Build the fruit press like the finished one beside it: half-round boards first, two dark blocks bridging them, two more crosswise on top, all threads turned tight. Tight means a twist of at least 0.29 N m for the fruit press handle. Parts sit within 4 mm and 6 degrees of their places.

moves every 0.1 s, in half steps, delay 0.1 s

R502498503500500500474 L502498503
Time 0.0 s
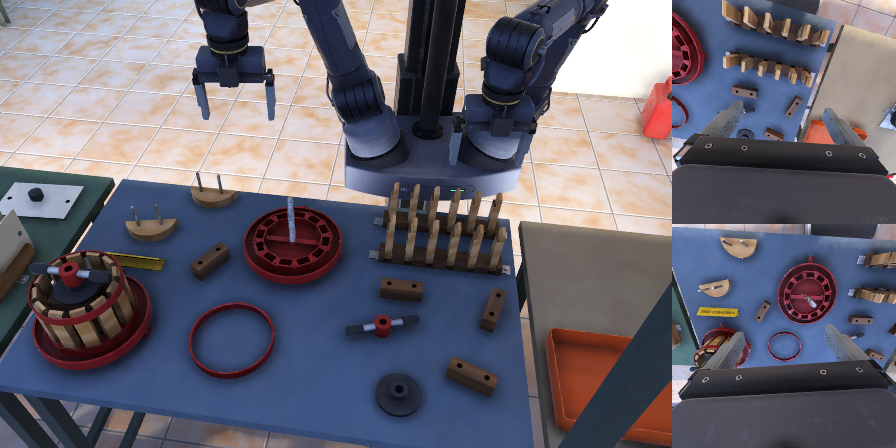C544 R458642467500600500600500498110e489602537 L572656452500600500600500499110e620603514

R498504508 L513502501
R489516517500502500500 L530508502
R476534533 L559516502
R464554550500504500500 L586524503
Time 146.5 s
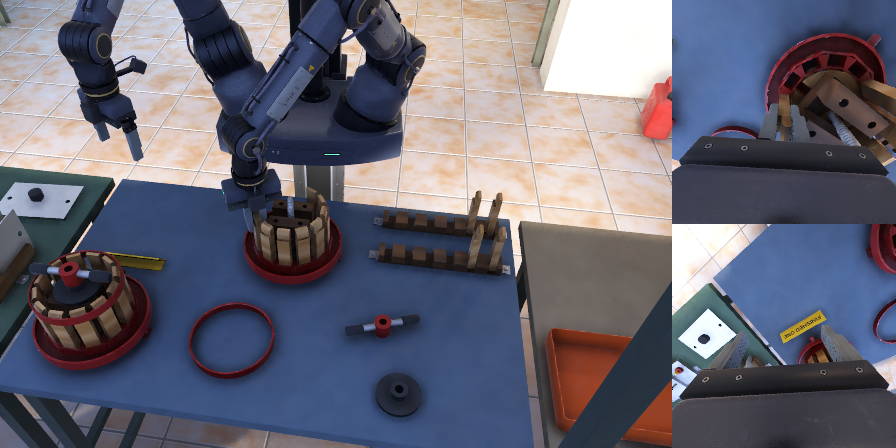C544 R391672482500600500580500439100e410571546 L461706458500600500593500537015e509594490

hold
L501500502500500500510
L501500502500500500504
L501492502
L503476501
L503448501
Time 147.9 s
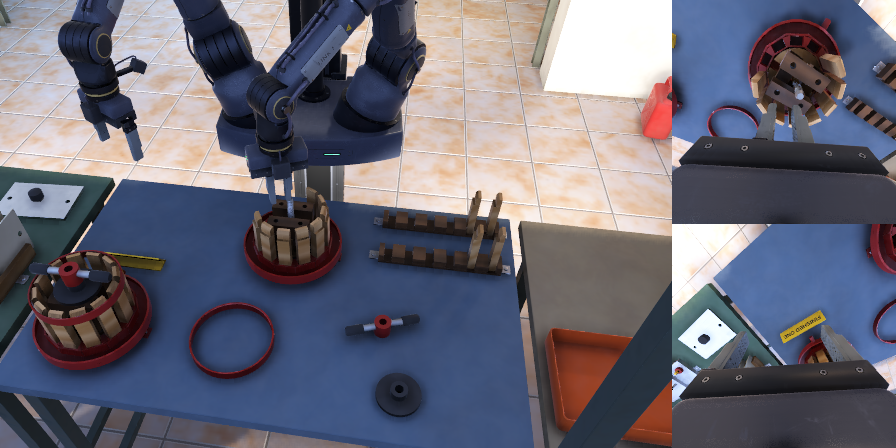C544 R391672482500600500580500439100e410571546 L481686457500600499596500528030e532580499

L615510496500514500500
L616510497502514499500
L616510497502514499500
L615510496500516500500
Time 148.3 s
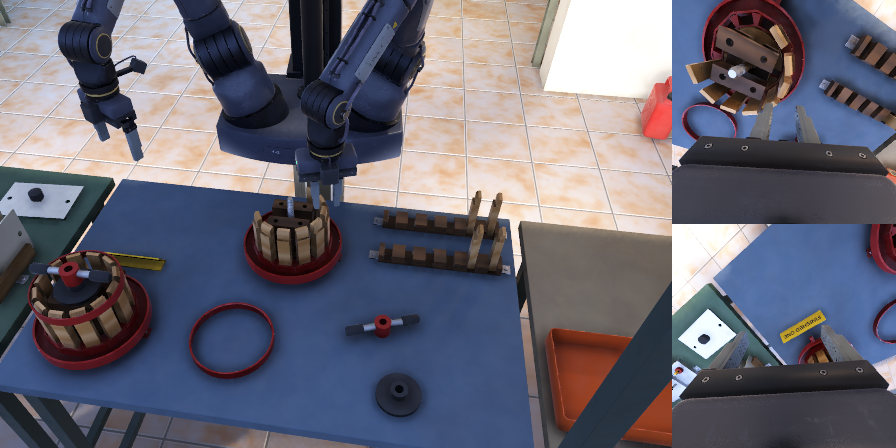C544 R391672482500600500580500439100e410571546 L504688456500600500598500518030e545579502

L615510496500516500500
L616510497499514498500
L613510497499514498500
L616510497500514500500
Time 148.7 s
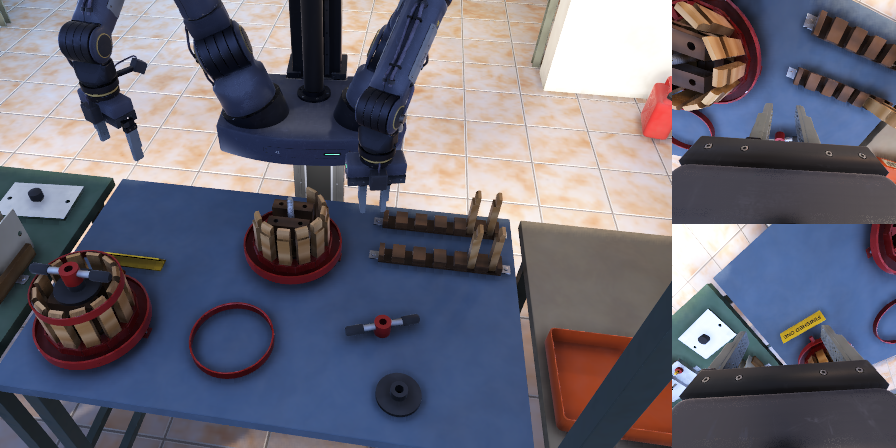C544 R391672482500600500580500439100e410571546 L530691455500600500600500506030e557578506

L615508496500514500500
L612508495499514498500
L612508495499514498500
L613510497502514499500
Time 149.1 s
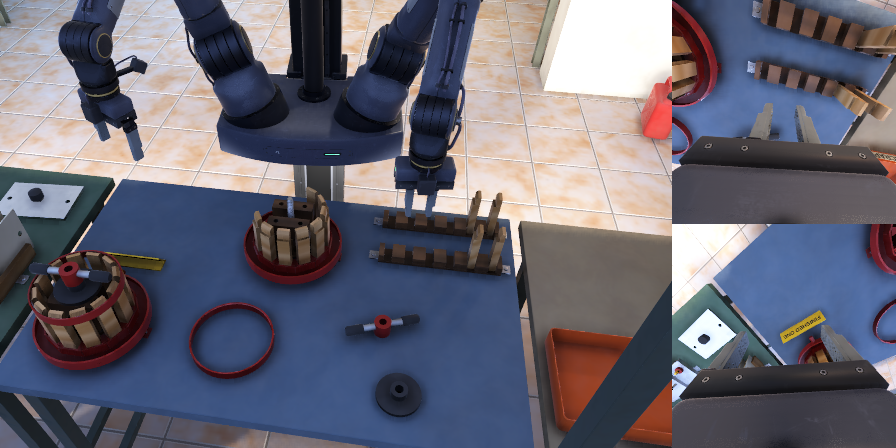C544 R391672482500600500580500439100e410571546 L551692454500600500600500497030e566579509

L610510496502514499500
L602510497500514500500
L581508499499512498500e532514505
L558508500499508498500
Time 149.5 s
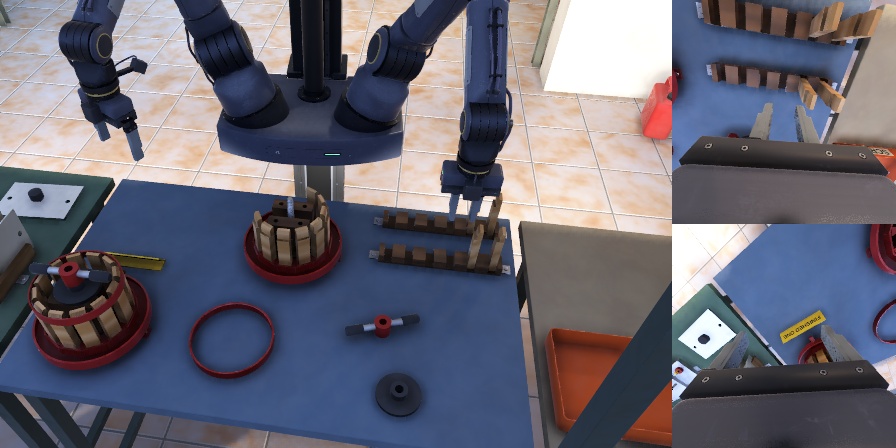C544 R391672482500600500580500439100e410571546 L573694453499600500599501488030e573582510

L529510500
L512508499
L503504501
hold
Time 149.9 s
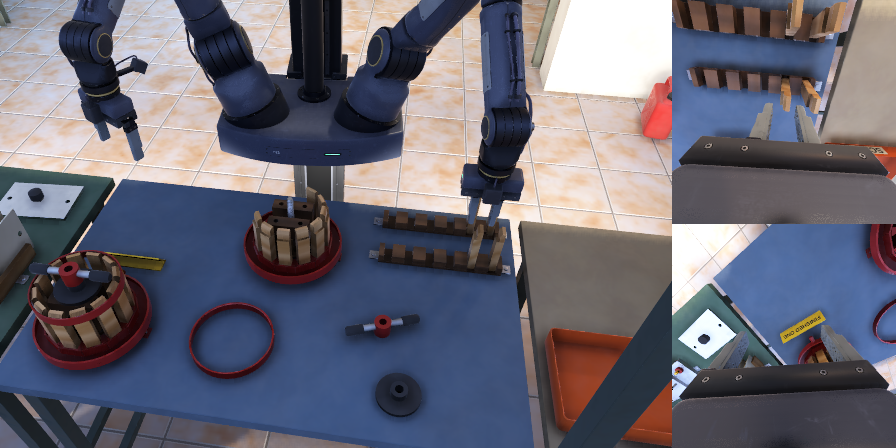C544 R391672482500600500580500439100e410571546 L578696453500600500599500485030e575584509

hold
L499516503500502500500
L501534504
L501558504
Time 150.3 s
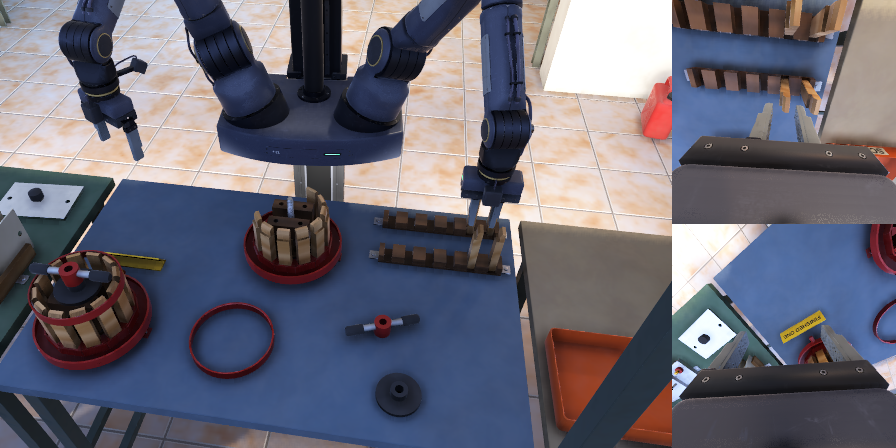C544 R391672482500600500580500439100e410571546 L578700453500600500599500484030e575585508

L501566502
L500554500
L500534500500500500470
L499518503
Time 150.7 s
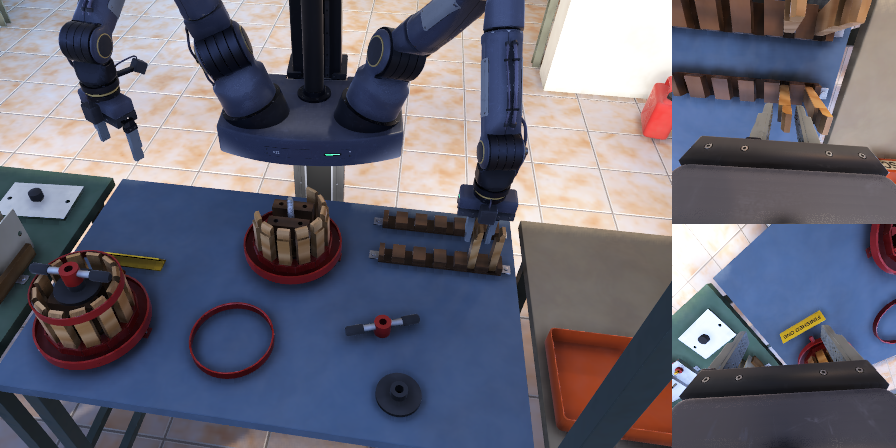C544 R391672482500600500580500439100e410571546 L578711453500600501599500484030e577590501

hold
hold
hold
hold
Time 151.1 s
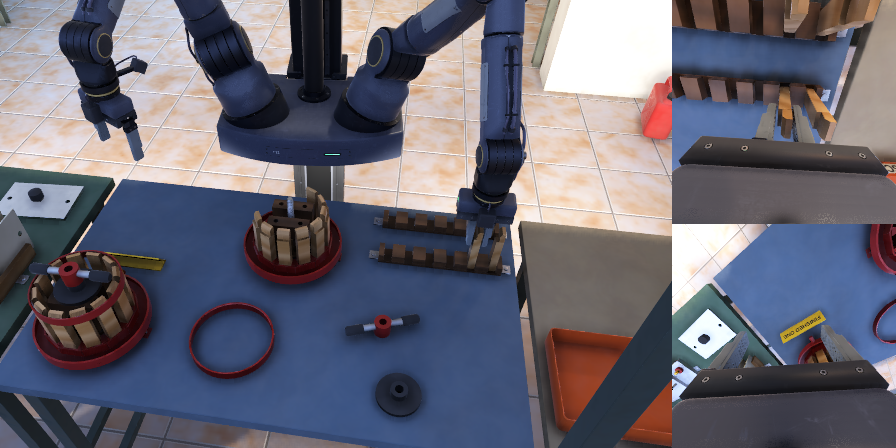C544 R391672482500600500580500439100e410571546 L578712453500600501599500484015e577591500

hold
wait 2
L499482503
L497460502
L487428502
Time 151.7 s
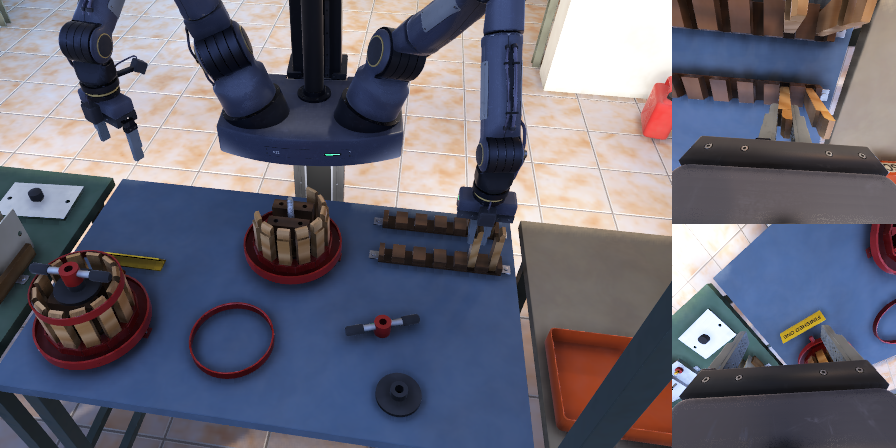C544 R391672482500600500580500439100e410571546 L578708453500600500599500484015e576589502

L472408504
L447402507
L426416511
L405436513
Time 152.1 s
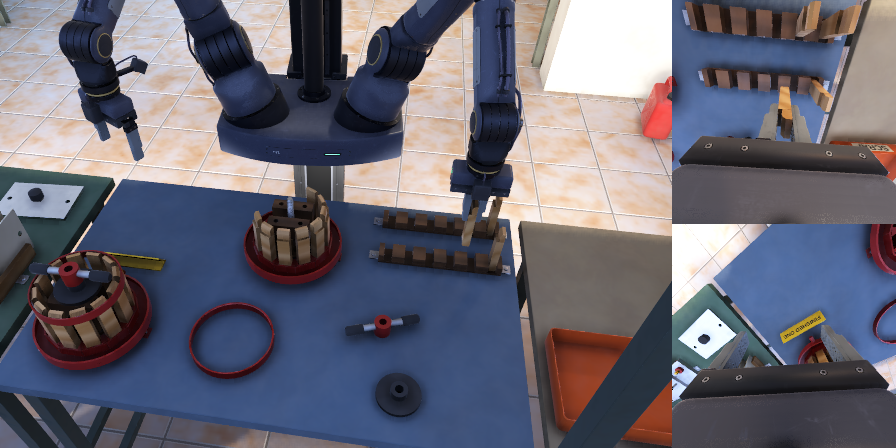C544 R391672482500600500580500439100e410571546 L566689454500600500599500485015e571580513

L391450513
L387464515
L385466514
L387468515
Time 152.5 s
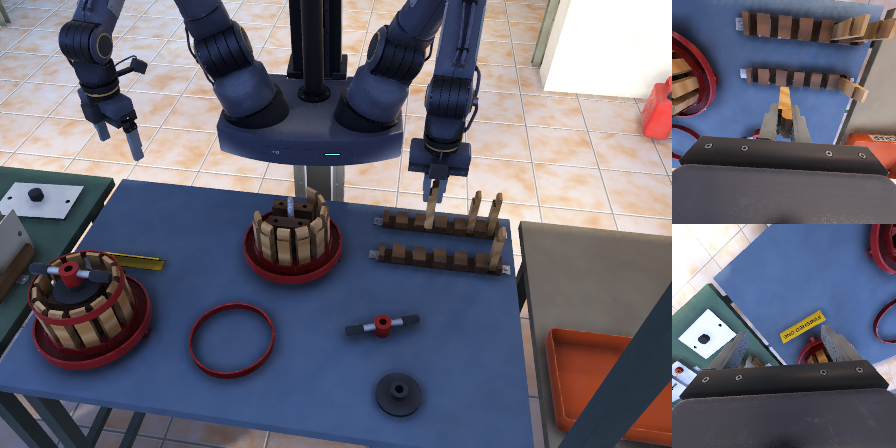C544 R391672482500600500580500439100e410571546 L546682456500600500599500484015e565576516

L387466515
L385466514
L387468515
L385466514
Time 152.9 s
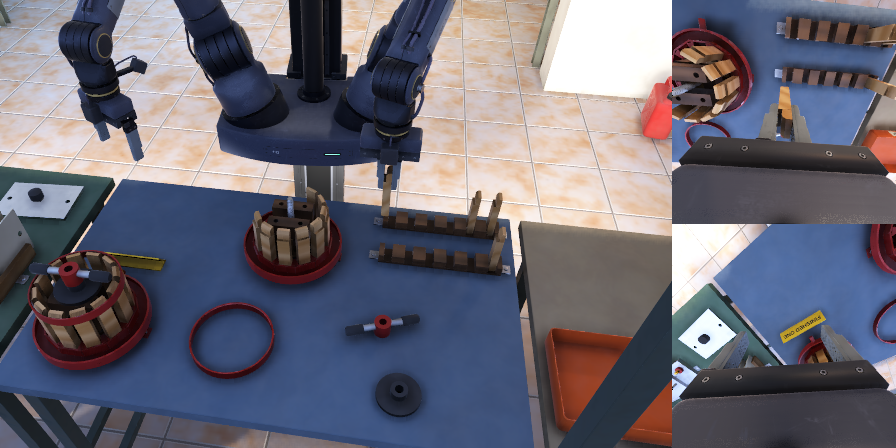C544 R391672482500600500580500439100e410571546 L522675459501600500599500484015e559575514

L389466514
L389468514
L385468514
L385466514
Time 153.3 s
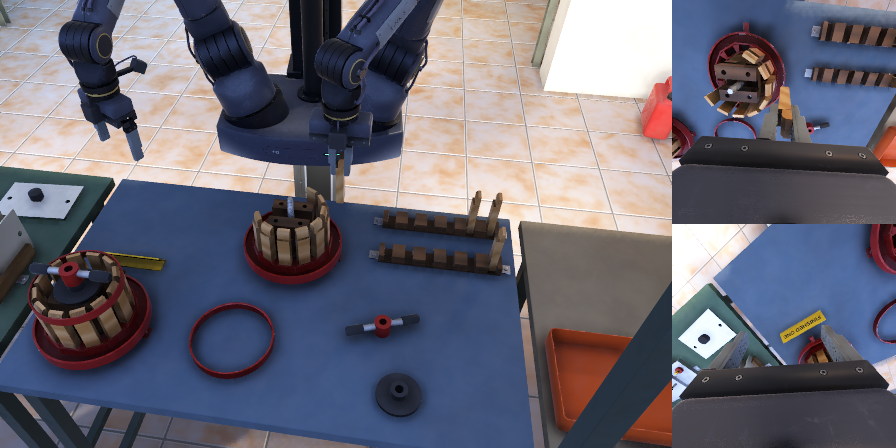C544 R391672482500600500580500439100e410571546 L499669461501600501599500485015e550575510

L385466514
L385470514
L389478514
L397502516e432520466
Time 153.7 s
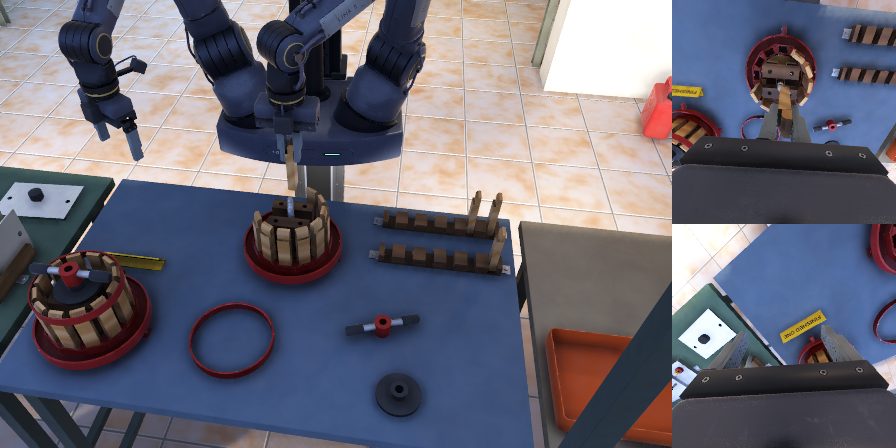C544 R391672482500600500580500439100e410571546 L476663464501600501599500485015e536577505

L408530513
L436564509
L467582505
L488594503
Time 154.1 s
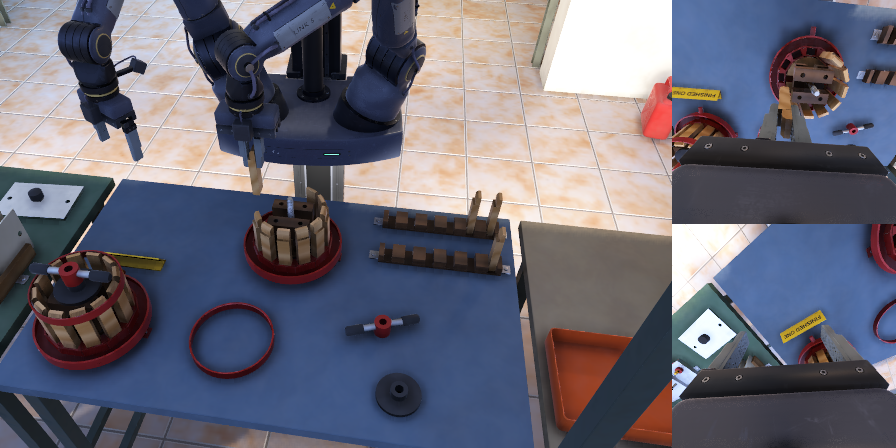C544 R391672482500600500580500439100e410571546 L461674465501600501599499484015e524582498

L498594501
L503592501
L504582502
L504562502
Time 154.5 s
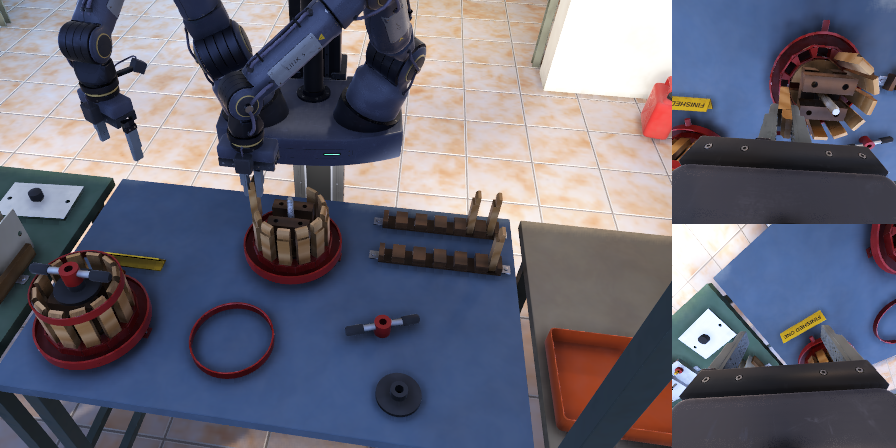C544 R391672482500600500580500439100e410571546 L461693466500600501599500484015e518588492

L503538501
L501518502
hold
hold
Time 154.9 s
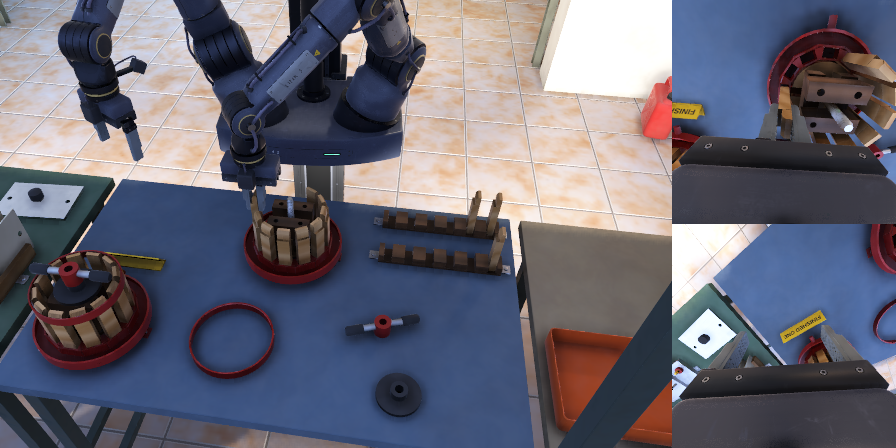C544 R391672482500600500580500439100e410571546 L461698466500600500599500484015e516590491

hold
hold
hold
L504498502
L506498501
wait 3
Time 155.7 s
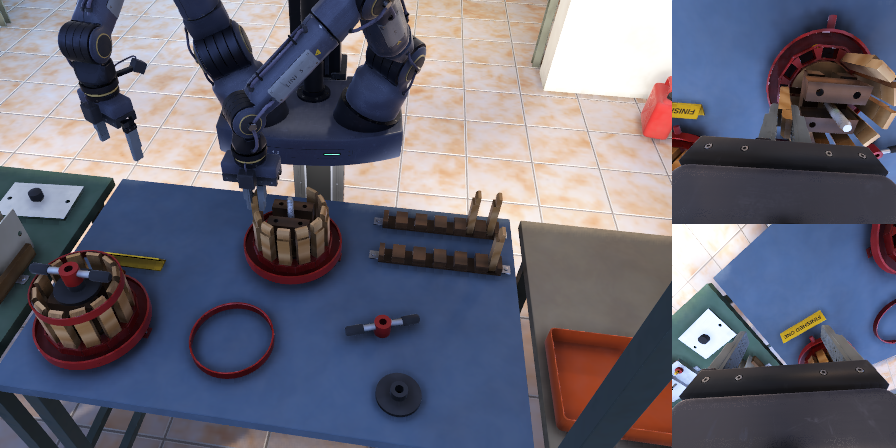C544 R391672482500600500580500439100e410571546 L461698465500600500599500484015e516590491

L499506503
L499512503498498501500
L501516502
L504514502498500501500
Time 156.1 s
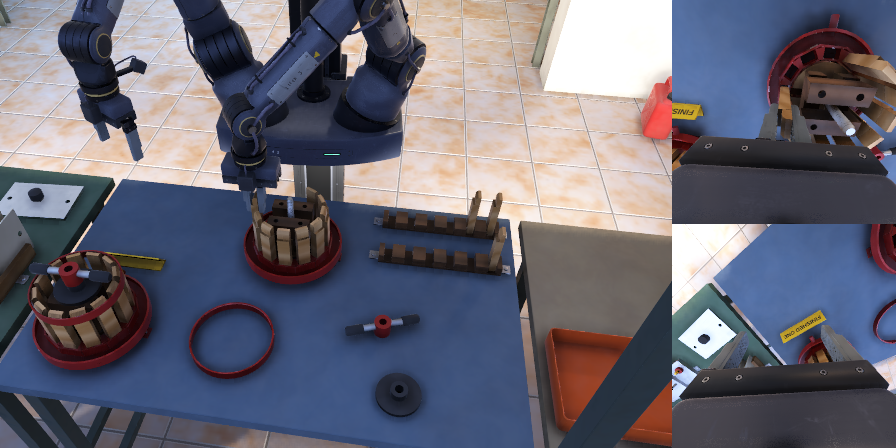C544 R391672482500600500580500439100e410571546 L461700466500600500599500485015e515591490

L502518503
L501522502
L501522502
L501518502
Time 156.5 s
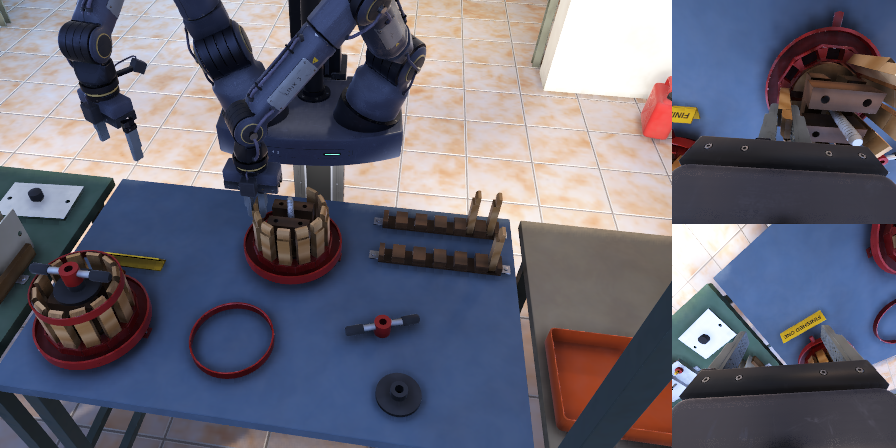C544 R391672482500600500580500439100e410571546 L461705466500600500599500485015e514592489

hold
L503502501
hold
hold
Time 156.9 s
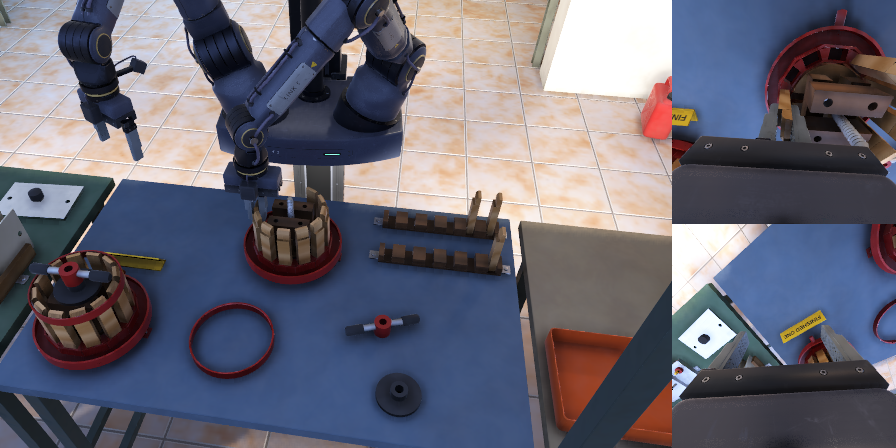C544 R391672482500600500580500439100e410571546 L461706466500600500599500485015e513593489

L501500502500500500511
hold
hold
hold
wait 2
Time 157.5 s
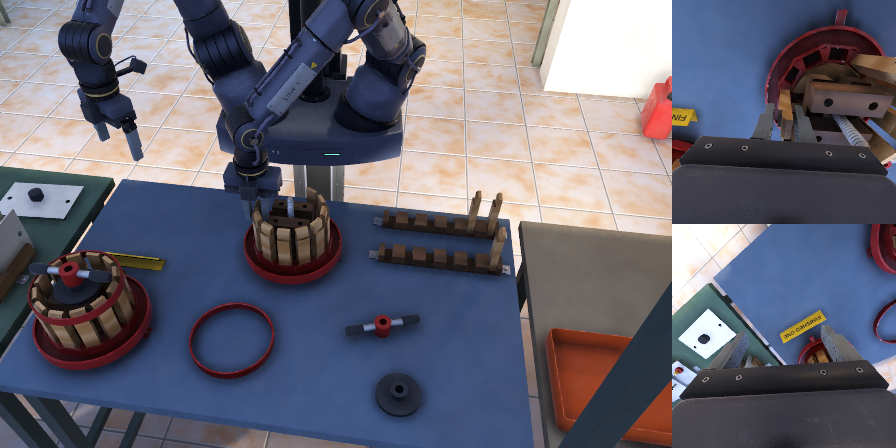C544 R391672482500600500580500439100e410571546 L461706466500600500599500485026e513593488

L503490501
L503474501
L503446501
L504414502e535466524
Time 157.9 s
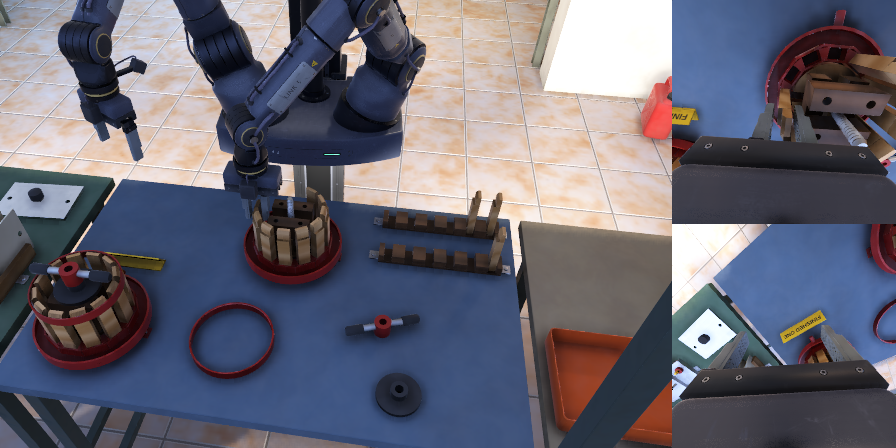C544 R391672482500600500580500439100e410571546 L461703465500600500599500485026e515591490

L517404503e548460528
L540420507e555462528
L569450509500500500504e564466527
L596478511e573470526
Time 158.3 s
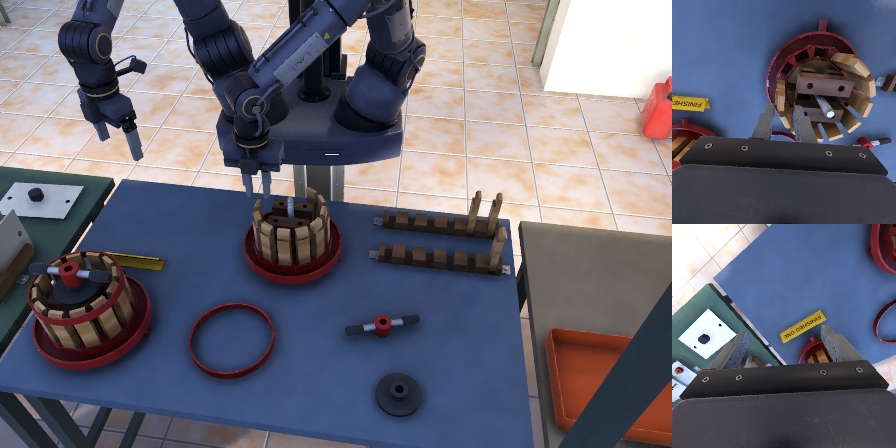C544 R391672482500600500580500439100e410571546 L466686466499600500599501485026e527583496

L611500512e574476525
L619508512e575480527
L617510513
L620510514
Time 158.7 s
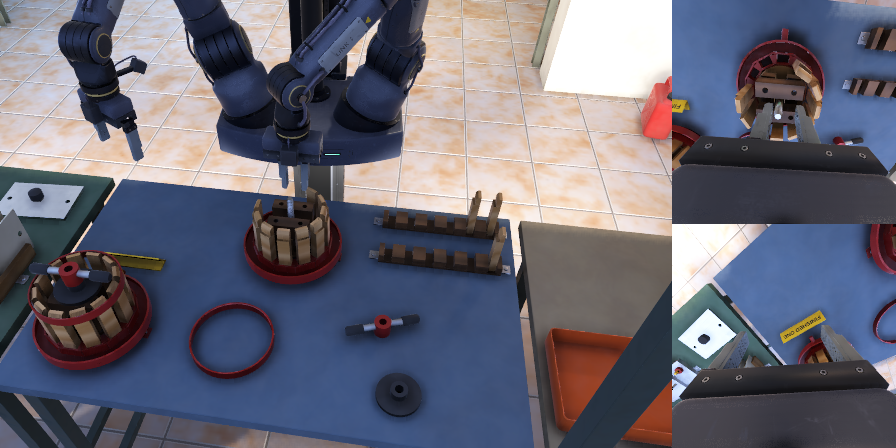C544 R391672482500600500580500439100e410571545 L488686468499600500599501485030e542578502

L617510513
L619510512
L619510512
L620510514501500497500
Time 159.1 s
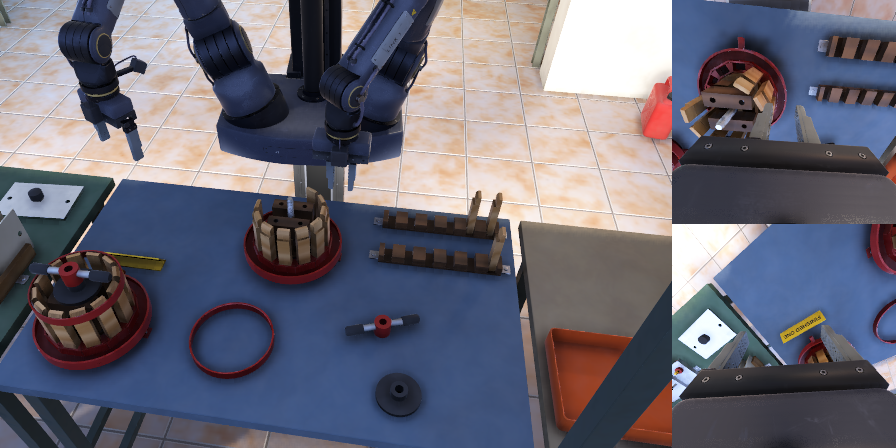C544 R391672482500600500580500439100e410571545 L512688471499600500599501485030e556575511

L617510513
L617510513
L617510513
L617510513
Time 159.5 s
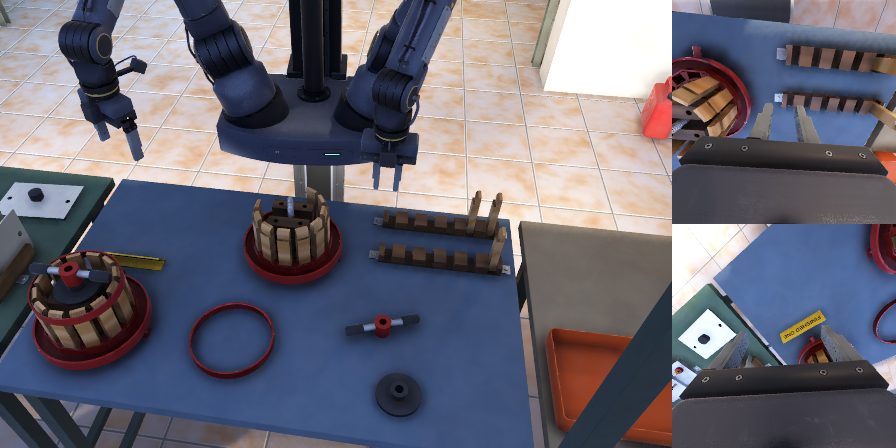C544 R391672482500600500580500439100e410571545 L536690473500600500599500485030e564574520

L619510512
L616510512
L617510513
L614510513
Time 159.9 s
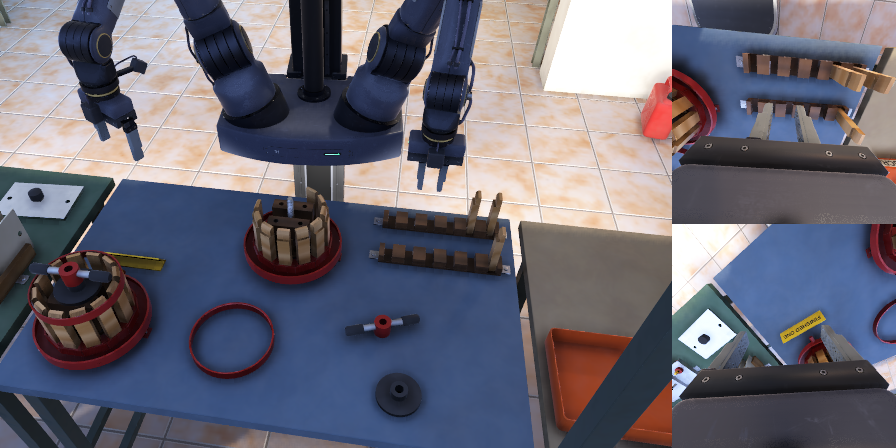C544 R391672482500600500580500439100e410571545 L560693476500600500599500485030e569575526

L604508512
L589506511
L560506508
L532510505
